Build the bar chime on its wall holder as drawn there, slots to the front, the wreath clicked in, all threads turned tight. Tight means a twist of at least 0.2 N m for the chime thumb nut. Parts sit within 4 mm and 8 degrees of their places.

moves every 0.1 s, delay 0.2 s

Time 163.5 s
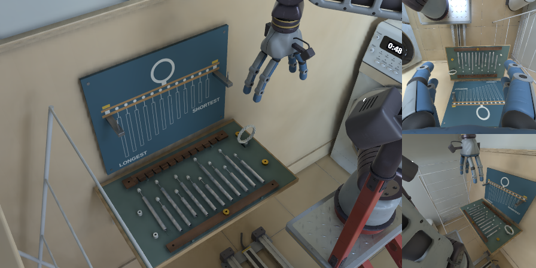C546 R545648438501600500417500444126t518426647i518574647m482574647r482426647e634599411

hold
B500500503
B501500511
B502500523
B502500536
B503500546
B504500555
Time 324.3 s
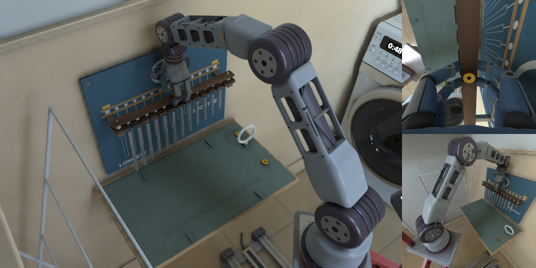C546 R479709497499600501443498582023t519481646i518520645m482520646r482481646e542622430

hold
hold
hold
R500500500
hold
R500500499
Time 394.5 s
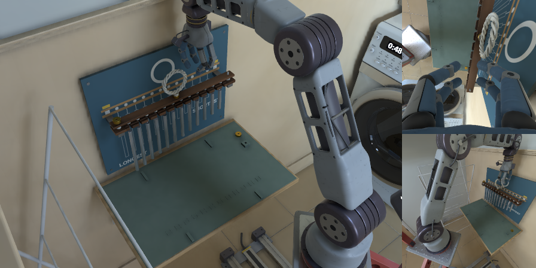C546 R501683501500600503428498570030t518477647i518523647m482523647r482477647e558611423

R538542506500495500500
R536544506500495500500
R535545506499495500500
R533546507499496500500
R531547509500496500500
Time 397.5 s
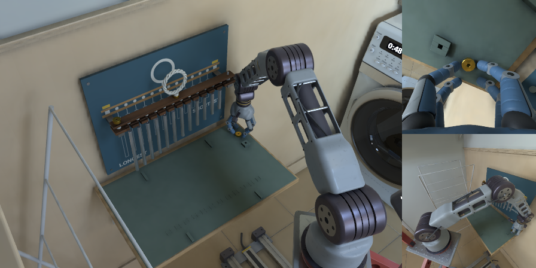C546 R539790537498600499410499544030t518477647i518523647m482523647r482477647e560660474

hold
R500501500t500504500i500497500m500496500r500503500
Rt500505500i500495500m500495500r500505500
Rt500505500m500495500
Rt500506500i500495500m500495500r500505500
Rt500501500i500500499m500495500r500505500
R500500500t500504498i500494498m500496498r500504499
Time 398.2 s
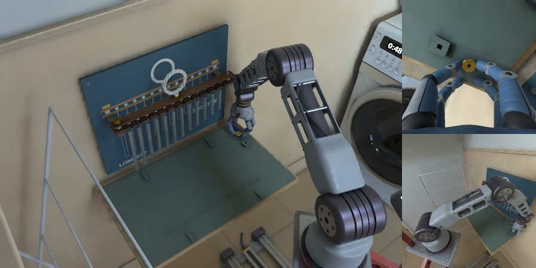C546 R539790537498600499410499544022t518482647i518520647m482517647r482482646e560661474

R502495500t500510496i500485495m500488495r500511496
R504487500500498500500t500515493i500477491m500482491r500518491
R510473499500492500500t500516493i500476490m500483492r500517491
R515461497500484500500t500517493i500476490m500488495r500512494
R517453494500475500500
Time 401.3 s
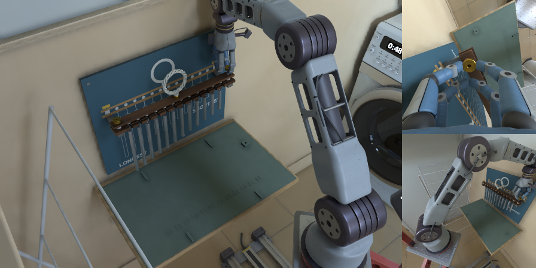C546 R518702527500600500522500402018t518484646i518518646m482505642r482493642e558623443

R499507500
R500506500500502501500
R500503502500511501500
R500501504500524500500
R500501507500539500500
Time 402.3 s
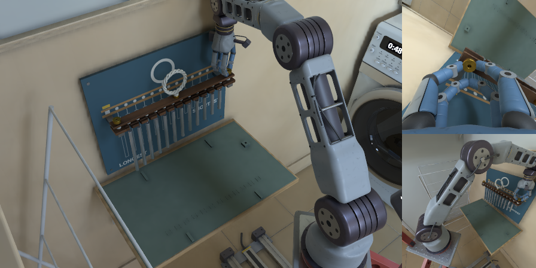C546 R519705530500600500442500418018t518484646i518518646m482505642r482493642e558626446

R508501503500557500500
R509501501500557501500
R509501499500557501500
R509501497500557500500
R508501495500557500500
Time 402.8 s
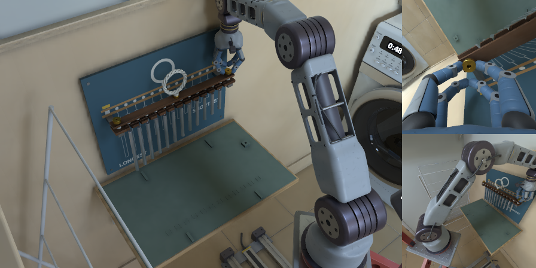C546 R523705532500600500400500509018t518484646i518518646m482505642r482493642e560625446

R507501494500557500500
R505501493500557500500
R503501491500557500500
R502501491500557500500
R500501491500557500500
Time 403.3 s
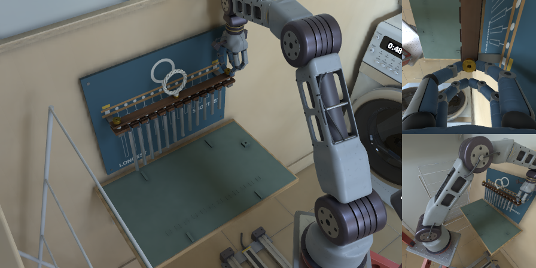C546 R527705529500600500457500590018t518484646i518518646m482505642r482493642e562622443

R498501491500557500500
R496501491500557501500
R494501492500557501500
R493500493500557500500
R492500495500557500500
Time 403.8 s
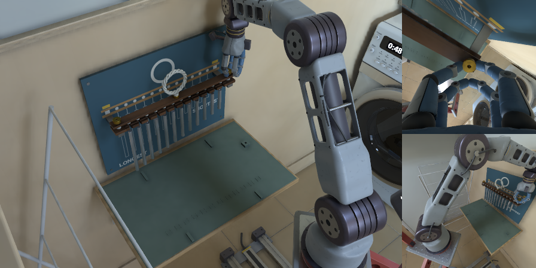C546 R526705525500600500556500583018t518484646i518518646m482505642r482493642e563619440

R491501497500557500500
R490500499500557501500
R490500501500557501500
R491500503500557501500
R492500504499555500500i499476490
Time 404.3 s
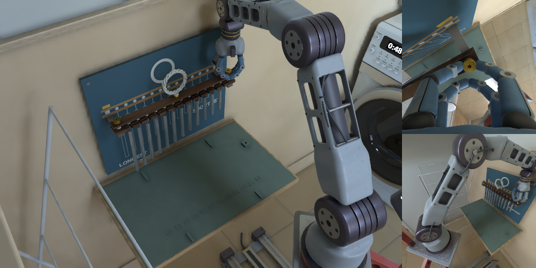C546 R522705523500600501600500493018t518484646i518518646m482505642r482493642e561620439

R493500505499545500500i499476490
R495501504500533500500i499476490
R498500502501518501500i499475490
R499500501i499475490
R500500500500501500500i499475490
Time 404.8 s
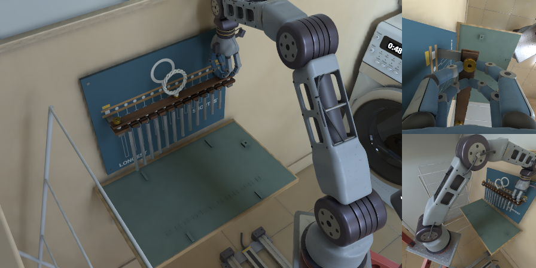C546 R519705525500600500564500423018t518484646i518518646m482505642r482493642e559622441

Ri499475490
Ri499475490
R500501500500499500500t501512495i499481492m500492496r500509496
R500500500500498500500t500504499i500493498m500497499r500503499
R501500499500495500500t500499500i500500501m500501500r500499500
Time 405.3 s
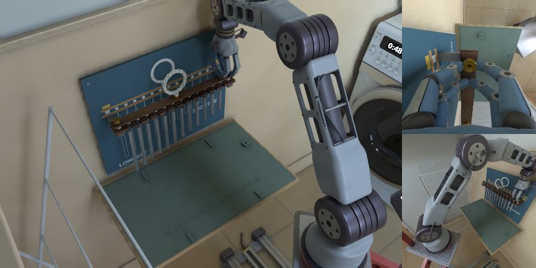C546 R519705525500600500562500422018t518484646i518518646m482505642r482493642e559622442

R502500498500489500500i500501500
R503501498500481500500m500501500
R505501497500466500500t500500499i500501500m500501500r500499500
R507500496500452500500t500498500i500503500m500503500r500497500
R508500497500445500500t500496499i500504499m500508501r500493501
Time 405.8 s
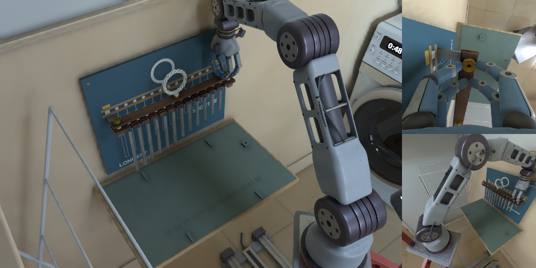C546 R520705524500600500578500438023t518482647i518521647m482506643r482492643e560621441

R509500499500443500500t500496500m500512503r500491503
R509499501500443500500t500498500i500501500m500511503r500491503
R508499503500443499500i500499500m500508502r500493502
R507500504500443499500t500501500i500498500
R507501505500442500500m500503501
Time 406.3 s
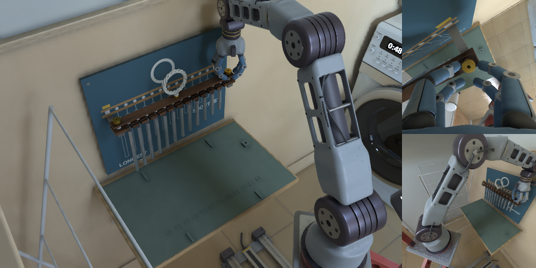C546 R524705523500600500594500533031t518477646i518524646m482518645r482482646e562619440

R506500507500442500500i500499500r500498501
R504500508500443499500
R501500509500443499500
R500500509500443500500
R498500509500443500500
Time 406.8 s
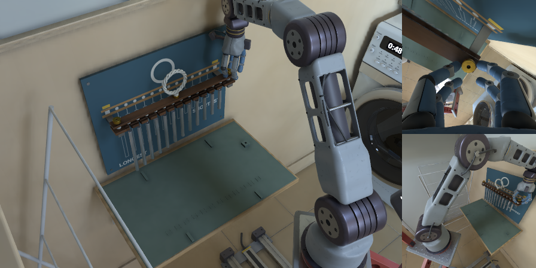C546 R527705527500600500519500598029t518478646i518522646m482522647r482478647e563621442

R497500508500443500500
R495500507500442500500
R494501506500442500500
R492500504501443499500
R491500502500443499500
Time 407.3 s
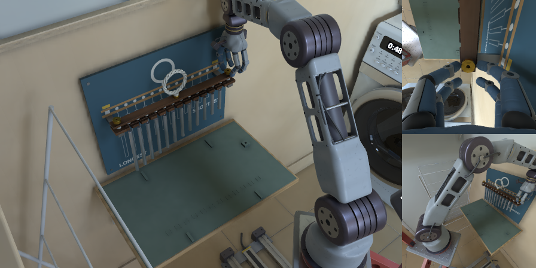C546 R525705531500600500424500565028t518478646i518522646m482522647r482478647e561624446

R491500501500443500500
R492501500500443500500
R492500497500443500500
R492500496500443499500
R493500495500443500500
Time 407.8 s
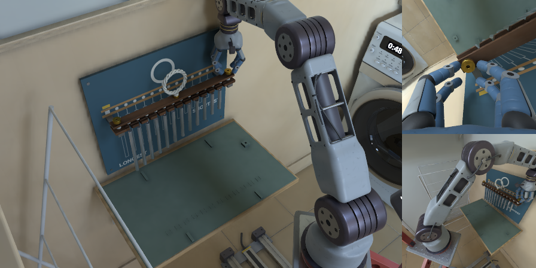C546 R521705532500600500406500467028t518478646i518522646m482522647r482478647e559626447

R495499493500443500500
R497500492500442500500
R498500492501444500500
R499500493500455500500
R500499494500467499500
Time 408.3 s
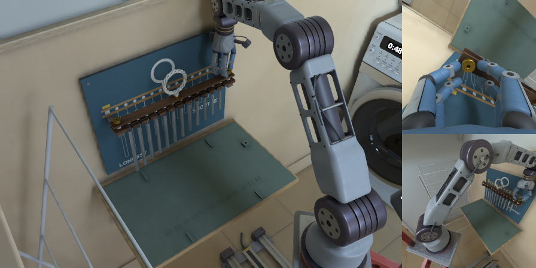C546 R518705528500600500482500402028t518478646i518522646m482522647r482478647e558624444

R500500498500482500500
hold
R501501500500499500500
hold
R500500500
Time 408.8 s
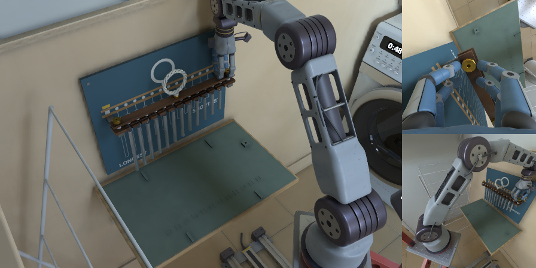C546 R518705527500600500522500402028t518478646i518522646m482522647r482478647e558623443

R500500500500501500500t500501500i500499500m500498500r500502500
R500500500500502500500t500505500i500496500m500495500r500506500
R500500501500505500500i500496500
R499500502500511500500t500502500i500496500m500496500
R500500503500519500500t500505498i500494498m500494498r500507497
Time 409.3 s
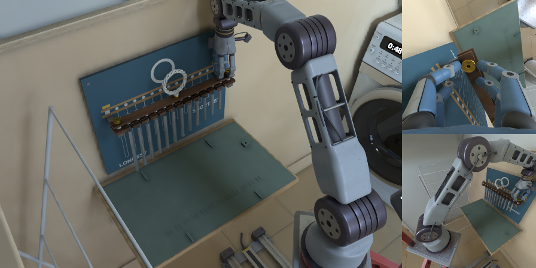C546 R518705527500600500521500402024t518480647i518520646m482519647r482481647e558623443

R500500505500534500500t500514494i500480492m500481492r500520491
R501500508500548500500t500523490i500470485m500471485r500529484
R503500508500555500500m500477487r500523487
R505499507500557501500i500472487m500483491r500517492
R506499506500558501500t500518493i500475489m500486493r500513494
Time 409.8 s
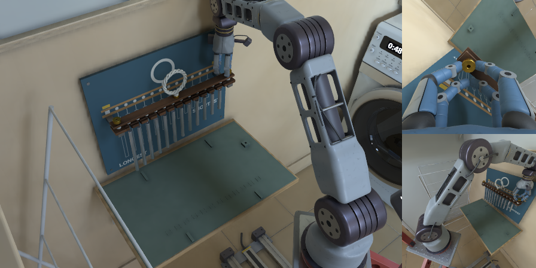C546 R518705529500600500463500407018t518483646i518517646m482506642r482495641e558625445

R507500505500558500500t501516494i500477491m500488495r500511496
R507500503500557500500t501514495i500480492m500490496r500509496
R508500501500557500500t501512495i500482493m500493497r500507497
R508500499500557501500t500511496i500486495m500496498r500504498
R508500498500557501500t500509497i500489496m500498499r500501500
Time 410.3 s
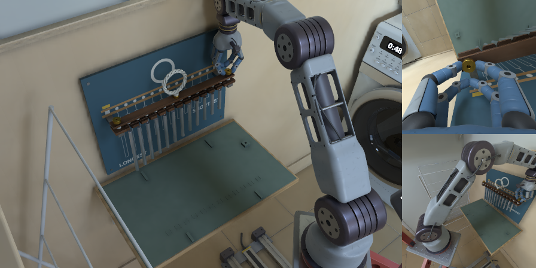C546 R522705532500600500401500486019t518483646i518517646m482506643r482495642e560625447

R508500496500558501500t500508497i500490497m500499500r500500501
R507500495500558500500t500507497i500491497m500500501r500499500
R505500493500557500500i500492497m500501500r500499500
R504500492500557501500t500506498i500493497m500501500r500498500
R502500491500557501500r500499500
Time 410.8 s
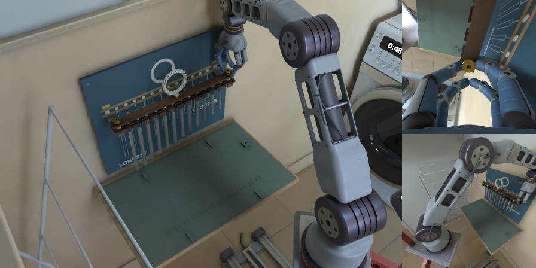C546 R526705530501600500438500579020t518482646i518518646m482508644r482493643e562623444

R500500491500558501500t501508497i500489496m500497499r500503499
R498500492500558500500t501509497i500486495m500495498r500505498
R497499492500557500500
R495500493500557501500t500510497
R494499494500557501500t500509497i500487496m500497499r500503499
